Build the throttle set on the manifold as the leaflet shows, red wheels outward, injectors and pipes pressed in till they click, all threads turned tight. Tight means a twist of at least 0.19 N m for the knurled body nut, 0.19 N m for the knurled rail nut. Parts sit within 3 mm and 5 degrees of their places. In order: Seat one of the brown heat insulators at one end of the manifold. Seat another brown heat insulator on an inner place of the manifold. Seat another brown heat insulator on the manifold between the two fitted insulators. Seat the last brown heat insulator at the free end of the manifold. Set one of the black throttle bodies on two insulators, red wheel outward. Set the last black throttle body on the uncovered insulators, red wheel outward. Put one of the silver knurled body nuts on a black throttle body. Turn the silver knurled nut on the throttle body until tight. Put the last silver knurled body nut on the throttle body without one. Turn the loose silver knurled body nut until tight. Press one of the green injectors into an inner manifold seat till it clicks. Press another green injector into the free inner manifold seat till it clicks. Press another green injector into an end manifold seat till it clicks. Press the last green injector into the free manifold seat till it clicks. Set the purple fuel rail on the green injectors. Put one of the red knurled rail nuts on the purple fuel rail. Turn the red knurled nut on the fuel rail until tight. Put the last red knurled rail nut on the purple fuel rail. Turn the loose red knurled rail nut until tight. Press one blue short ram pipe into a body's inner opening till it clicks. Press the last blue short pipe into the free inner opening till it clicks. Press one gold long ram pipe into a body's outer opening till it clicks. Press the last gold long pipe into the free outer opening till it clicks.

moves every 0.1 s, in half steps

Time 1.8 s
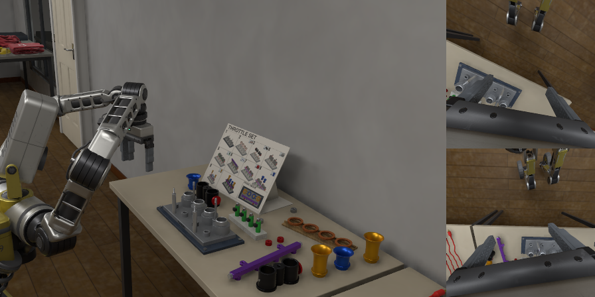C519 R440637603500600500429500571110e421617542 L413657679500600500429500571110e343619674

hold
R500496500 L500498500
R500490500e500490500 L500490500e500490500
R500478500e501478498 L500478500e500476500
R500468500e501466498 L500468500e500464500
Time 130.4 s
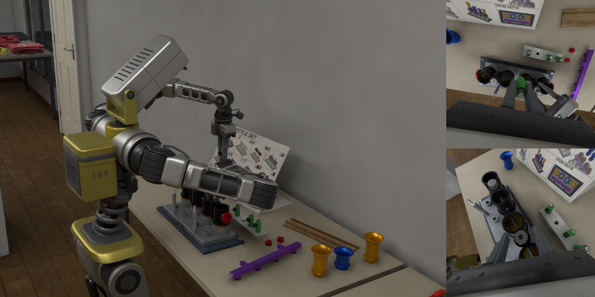C519 R498696677486576563598500521048e531645575 L504664703500600500548499412017e437604729

R500480500498496499500 L478498512
R502468501495484497500 L457498522
R501464506488464492500 L432498532
R502470508484448487500 L414496540
R500478507485442486500 L408494543
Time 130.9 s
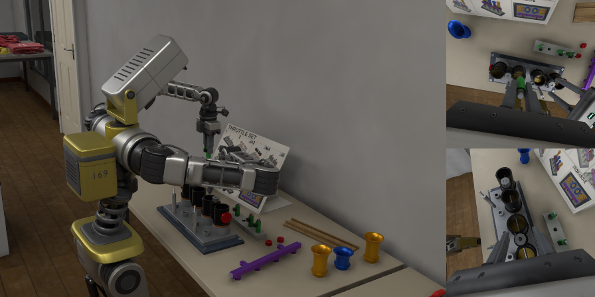C519 R499689678475583551587497548048e532637580 L488664711501600499548499412017e423604736

R500488507487442484500 L408492543
R499494504489440483500 L409490541
R499496504492440483500 L414492540501502503500
R499500502494440484500 L425496535e421510508
R499500502496440483500 L441502528502500501500
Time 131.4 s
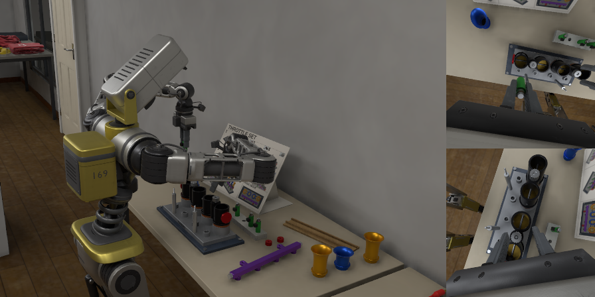C519 R499687679467591526548492588048e531634593 L466662721500600500547500412017e398607742

R499502502497440483500 L463510516
R500502500497440486500 L480514509
R499502497497440486500 L493510503
R499502497500438486500
R498502496500438486500 L500500500
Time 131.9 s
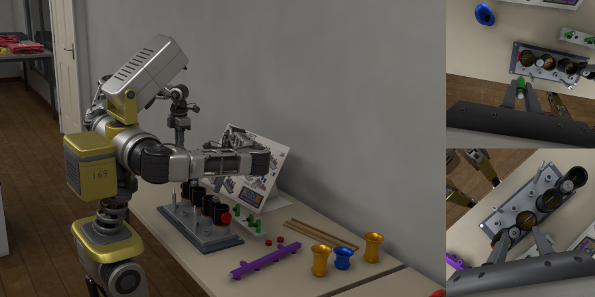C519 R499688679470595506491491599048e528632604 L462664723500600500548500412017e392609742

R498502496502440487500
R499502497502440487500
R501502496503440485500
R499502494504440486500
R500502493503440488500
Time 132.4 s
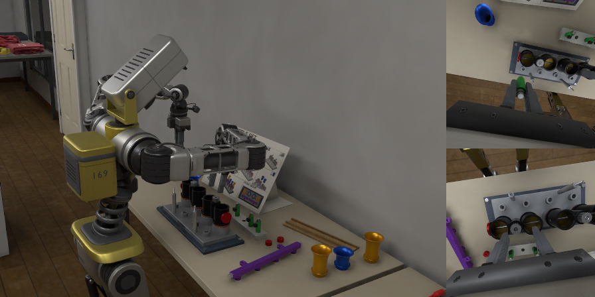C519 R498688678483598495439493579048e525630610 L462664723500600500548500412017e392609742

R500500493505440489500
R502498494506440487500
R502500494509440487500
R500502493509442489500e503486495
R502504494508450491500
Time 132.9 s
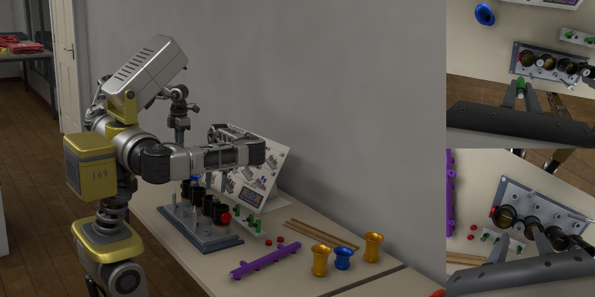C519 R498688676497600496406498534048e525627611 L462664723500600500548500412017e392609742

R502506497507460493500
R502510497507472497500
R501510498504482498500
hold
hold
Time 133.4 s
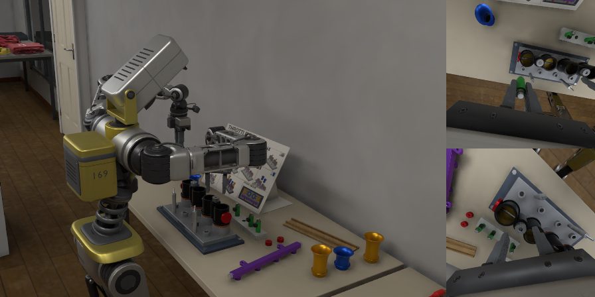C519 R499690675500600500401500515048e526627609 L462664723500600500548500412017e392609742

hold
R500500500
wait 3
R500514500502500501500
R500526500
R501530498
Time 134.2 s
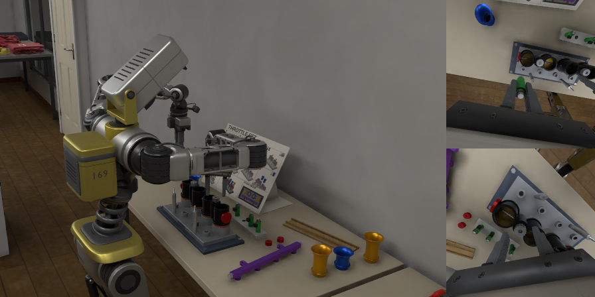C519 R499694675500600500401500516048e526629609 L462664723500600500548500412017e392609742

R501530498
R500524500
R502514501
R500506500
hold
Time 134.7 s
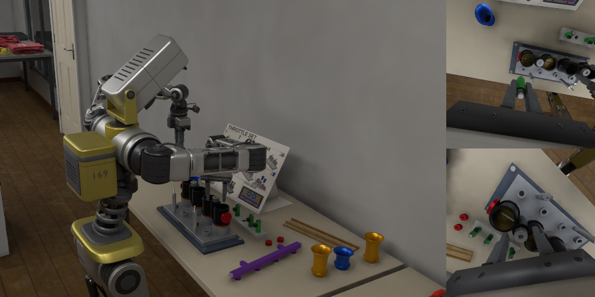C519 R499698675500600500401500516048e526631609 L462664723500600500548500412017e392609742

hold
hold
R500500500500520500460
R500500500500546500460
R500500500500576500463
R500500500500600500500
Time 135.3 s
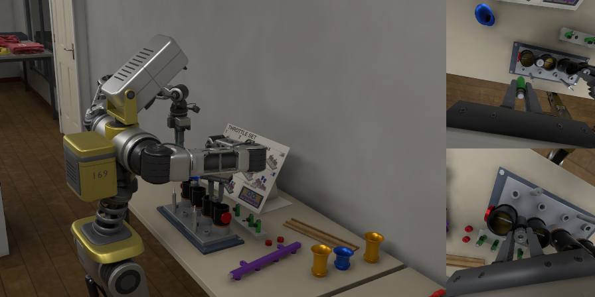C519 R499698675500600500411500546026e526632609 L462664723500600500548500412017e392609742

R500500500500610500500
R500500500500614500500
R500500500500614500500
R500500500500614500500
R500500500500614500500
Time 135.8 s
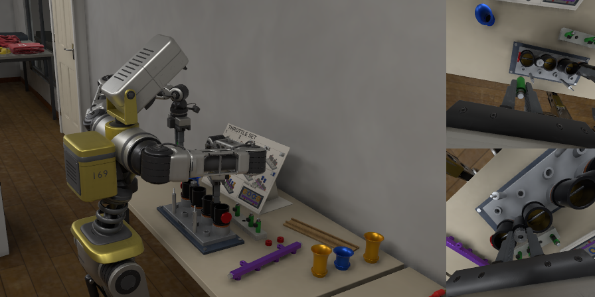C519 R499698675500600500496500600026e526633609 L462664723500600500548500412017e392609742

R500500500500612500500
R500500500502612501500
R500500500502614501500
R500500500500614500500
R500500500500614500500
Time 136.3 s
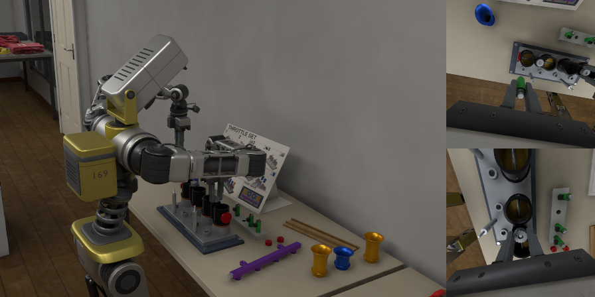C519 R499698675500600500585500553026e525636608 L462664723500600500548500412017e392609742

R500500500502614501500e500502500
R500500500500612500500
R500500500500612500500
R502500501500614500500
R502500501500614500500
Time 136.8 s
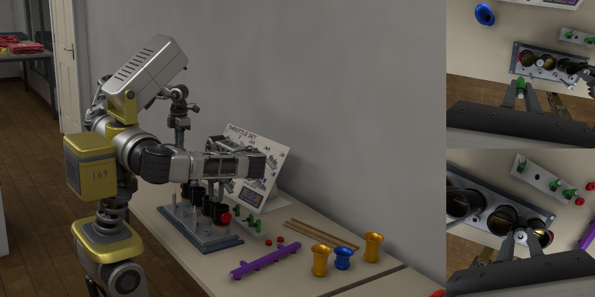C519 R499698675500600500588500453026e525637608 L462664723500600500548500412017e392609742

R502500501502614501500
R502500501502614501500
R502500501500614500500
R502500501500612500500
R502500501502612501500
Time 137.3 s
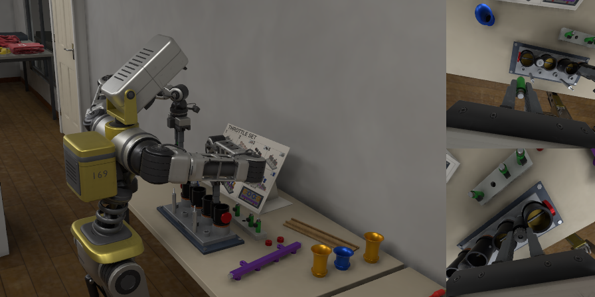C519 R499698675500600500503500400026e525640608 L462664723500600500548500412017e392609742

R502500501500614500500
R502500501500606500500
R502500501500566500500
R500500500500524500500
hold
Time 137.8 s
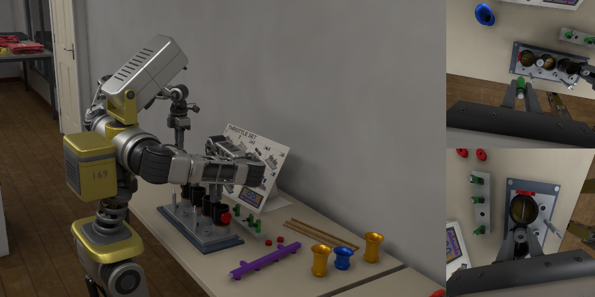C519 R499698675500600500436500423026e524643608 L462664723500600500548500412017e392609742

hold
R502500501500478500510
R502500501500452500500
R502500501500422500500
R498500499500398500500
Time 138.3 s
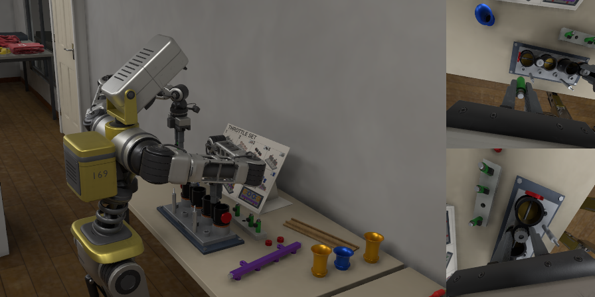C519 R499698675500600500465500406036e525641608 L462664723500600500548500412017e392609742

R498500499500386500500
R500500500500382500500
R500500500500382500500
R500500500502384501500
R500500500502384501500
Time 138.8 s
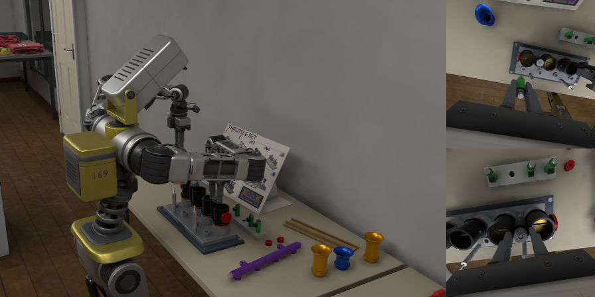C519 R499698675500600500566500425036e525639608 L462664723500600500548500412017e392609742

R500500500500384500500
R500500500501384498500
R500500500501384498500
R500500500500382500500
R500500500500382500500
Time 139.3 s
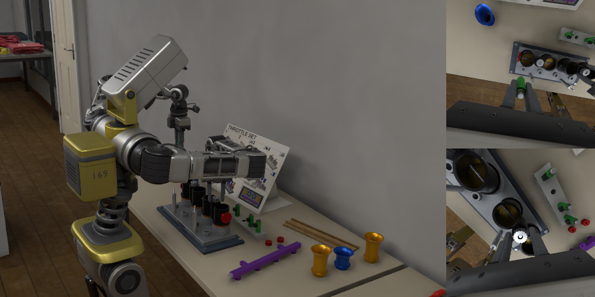C519 R499699675500600500597500523036e525636608 L462664723500600500548500412017e392609742

R500500500500384500500
R500500500500384500500
R500500500500384500500
R500500500500384500500
R500500500500382500500
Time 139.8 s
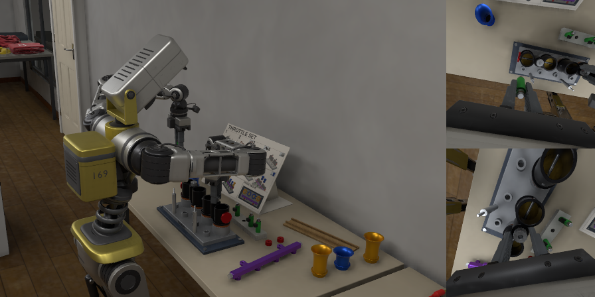C519 R499699675500600500525500597036e526634609 L462664723500600500548500412017e392609742

R500500500500382500500
R500500500500384500500
R500500500500384500500
R500500500500384500500
R500500500500384500500
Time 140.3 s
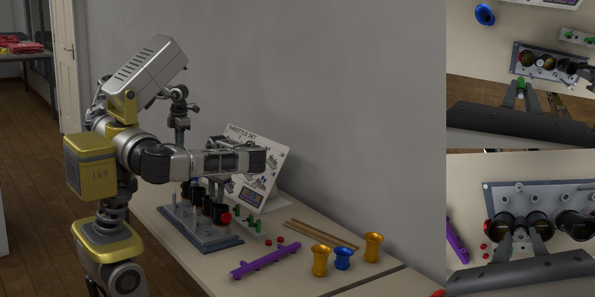C519 R499699675500600500426500567036e526633609 L462664723500600500548500412017e392609742

R500500500501384498500
R500500500501390498500
R500498500500430500500
hold
R500500500
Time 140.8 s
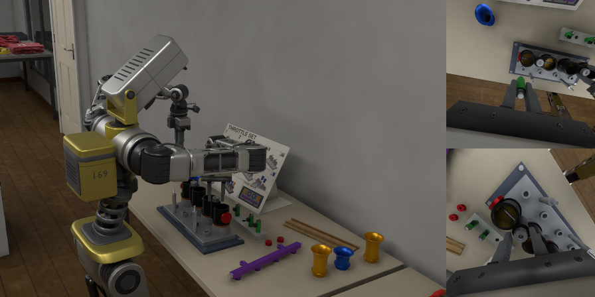C519 R499698675500600500400500499036e526632609 L462664723500600500548500412017e392609742

hold
R500500500500504500464
R500500500500522500500
R500500500500546500500
R500500500500578500500
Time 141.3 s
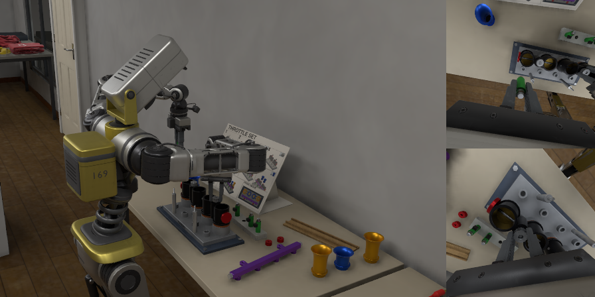C519 R499698675500600500401500516025e526632609 L462664723500600500548500412017e392609742

R500500500500602500500e500498500
R500500500500614500500
R500500500500616500500
R500500500500618500500
R500500500500618500500
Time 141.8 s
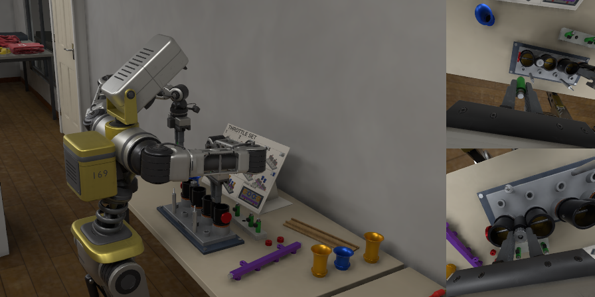C519 R499698675500600500463500593024e526633609 L462664723500600500548500412017e392609742

R500500500500616500500
R500500500500616500500
R500500500502618501500
R500500500502618501500
R500500500500616500500
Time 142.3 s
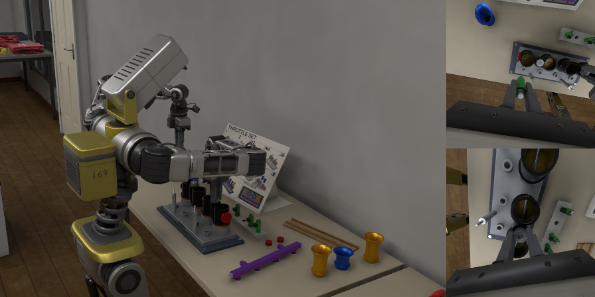C519 R499699675500600500565500576024e526635609 L462664723500600500548500412017e392609742

R499500502500616500500
R499500502502616501500
R500500500502618501500
R500500500500618500500e500502500
R502500501500616500500
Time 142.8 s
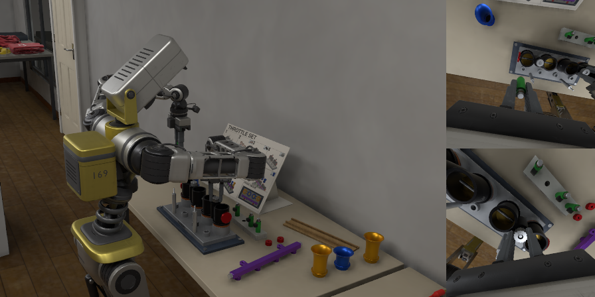C519 R499699675500600500597500478024e525637608 L462664723500600500548500412017e392609742

R502500501500616500500
R502500501500618500500
R502500501500618500500
R502500501500612500500
R502500501500584500500
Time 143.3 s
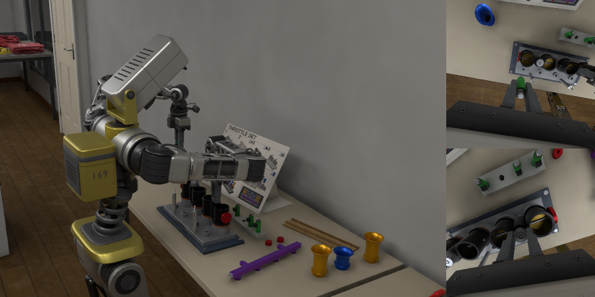C519 R499699675500600500527500404024e525639608 L462664723500600500548500412017e392609742

R502500501500556500500
R502500501500542500500
R502500501500540500500
R502500501500538500500
R502500501500544500500
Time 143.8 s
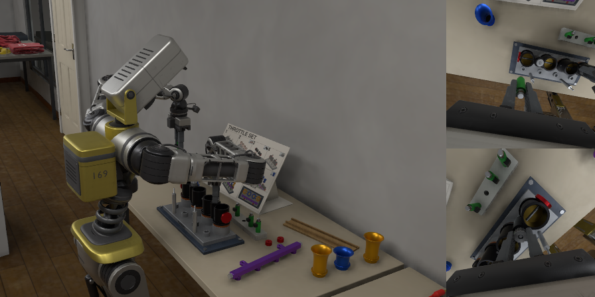C519 R499699675500600500484500401024e525641608 L462664723500600500548500412017e392609742

R502500501500570500500
R502500501500592500500
R502500501500566500500
hold
hold
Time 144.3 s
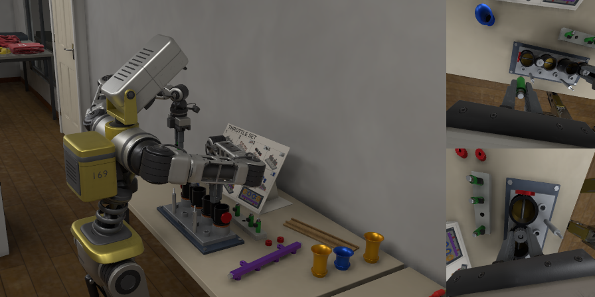C519 R499699675500600500436500423024e524643608 L462664723500600500548500412017e392609742

hold
R500500500501478498511
R500500500501452498500
R500500500500420500500
R500500500500396500500
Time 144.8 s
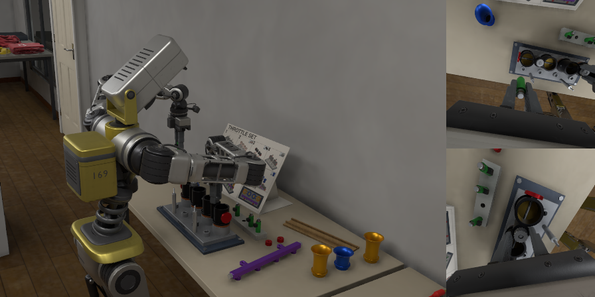C519 R499699675500600500465500406035e525641608 L462664723500600500548500412017e392609742

R500500500500386500500
R500500500500384500500
R500500500500384500500
R500500500500384500500
R500500500500382500500
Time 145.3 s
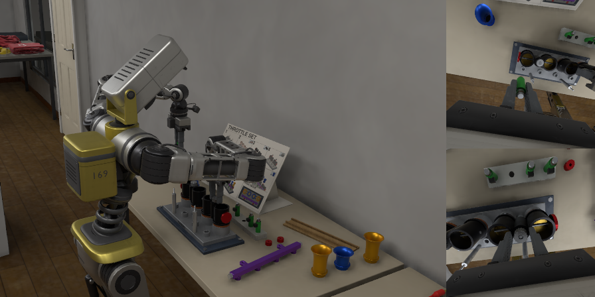C519 R499699675500600500565500424035e525638608 L462664723500600500548500412017e392609742

R500500500500382500500
R500500500500384500500
R500500500500384500500
R500500500500384500500
R500500500500384500500
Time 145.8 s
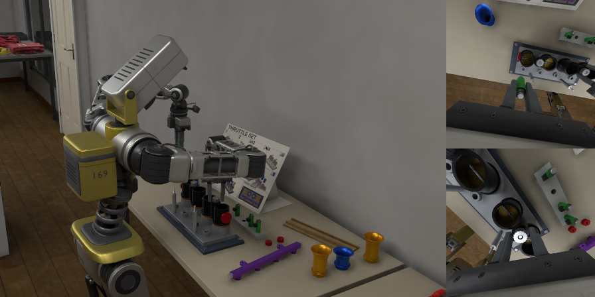C519 R499699675500600500597500523035e525636609 L462664723500600500548500412017e392609742

R500500500500382500500
R500500500500382500500
R500500500500384500500
R500500500500384500500
R500500500500384500500
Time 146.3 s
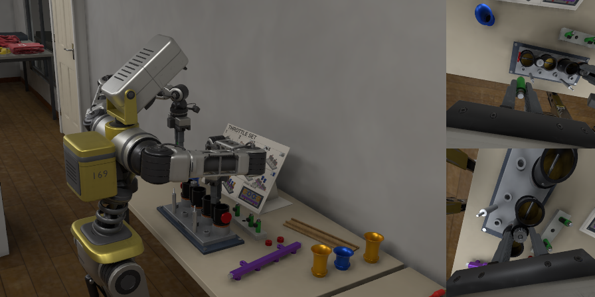C519 R499699675500600500525500597035e526634609 L462664723500600500548500412017e392609742

R500500500500384500500
R500500500500382500500
R500500500500382500500
R500500500500384500500
R500500500500384500500
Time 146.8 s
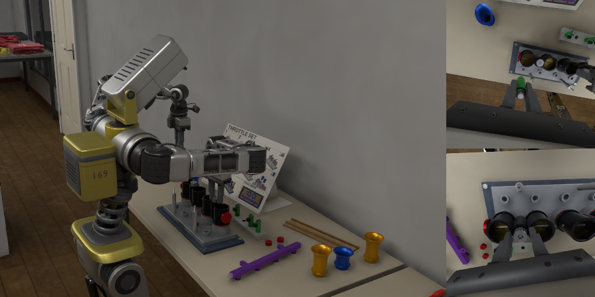C519 R499699675500600500426500567035e526633609 L462664723500600500548500412017e392609742

R500500500500384500500
R500500500500390500500
R500500500500430500500
hold
hold
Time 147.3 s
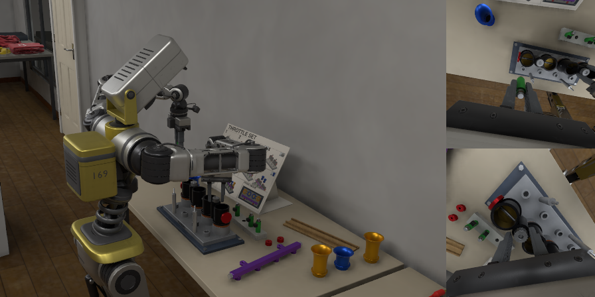C519 R499699675499600500400499499035e526632609 L462664723500600500548500412017e392609742

hold
R500500500500522500465
R500500500500548500500
R500500500500578500500
R500500500500604500500
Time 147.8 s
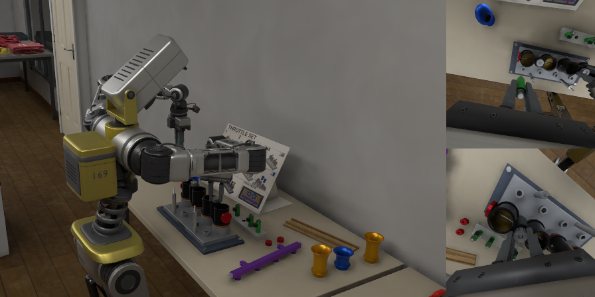C519 R499699675500600500405500532025e526632609 L462664723500600500548500412017e392609742

R500500500500614500500e500498500
R500500500500616500500
R500500500500618500500
R500500500500618500500
R500500500500616500500
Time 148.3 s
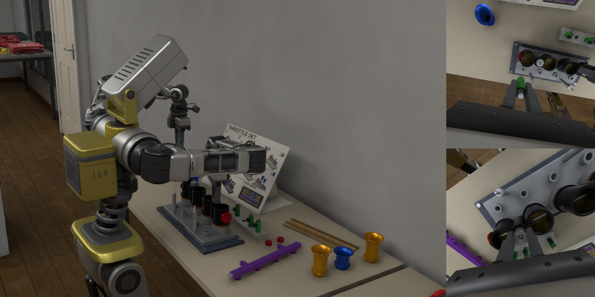C519 R499699675500600500484500599025e526633609 L462664723500600500548500412017e392609742

R500500500500616500500
R499500502499618502500
R499500502500612500500
R499500502500584500500
R499500502502556501500
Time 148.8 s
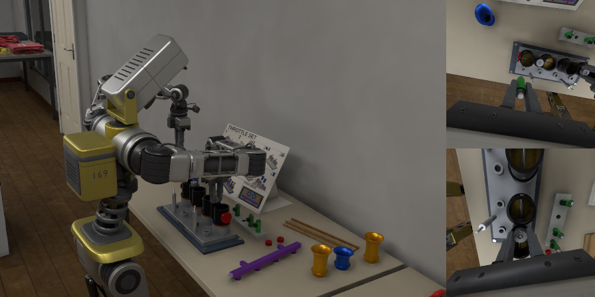C519 R499699675500600500574500568025e525635609 L462664723500600500548500412017e392609742

R499500502502542501500
R499500502500538500500
R499500502500538500500
R499500502502544501500
R499500502502570501500
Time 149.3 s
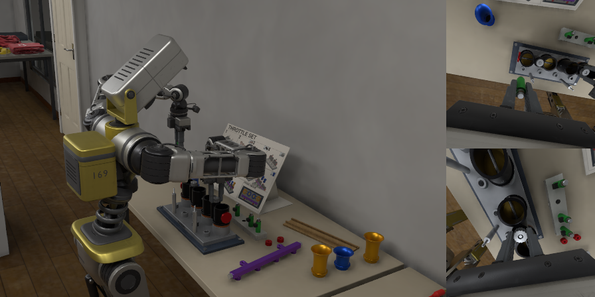C519 R499699675500600500594500534025e525636608 L462664723500600500548500412017e392609742

R501500503500600500500
R501500503500614500500
R501500503502616501500e500502500
R501500503502616501500
R501500503500618500500
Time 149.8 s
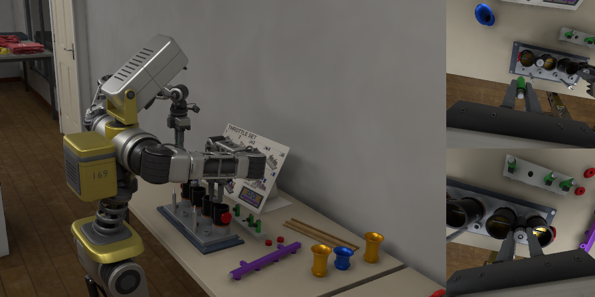C519 R499699675500600500579500439025e525637608 L462664723500600500548500412017e392609742

R502500501500618500500
R502500501502612501500
R502500501500584500500
R502500501500556500500
R502500501500542500500
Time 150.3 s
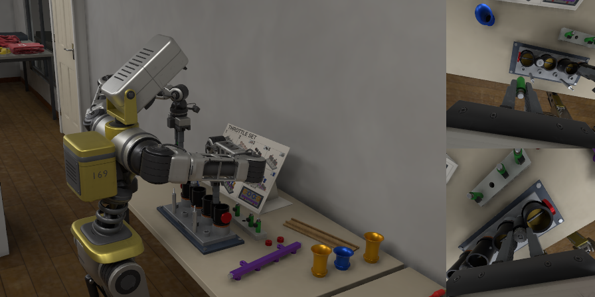C519 R499699675500600500506500400025e525640608 L462664723500600500548500412017e392609742

R502500501500540500500
R502500501500538500500
R502500501500544500500
R502500501500570500500
R502500501500592500500
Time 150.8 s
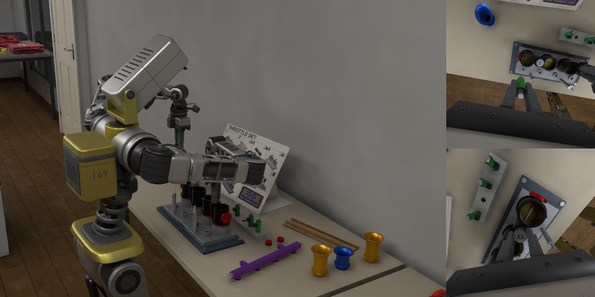C519 R499699675500600500460500408025e525641608 L462664723500600500548500412017e392609742

R502500501500566500500
hold
R502500501500504500500
hold
hold
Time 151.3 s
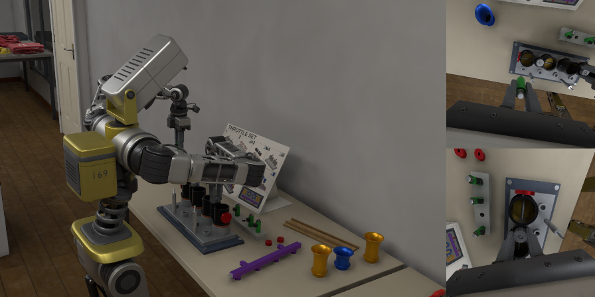C519 R499699675500600500435500424025e525642608 L462664723500600500548500412017e392609742

R502500501500476500510
R502500501500450500500
R500500500500420500500
R498500499500396500500
R498500499500386500500
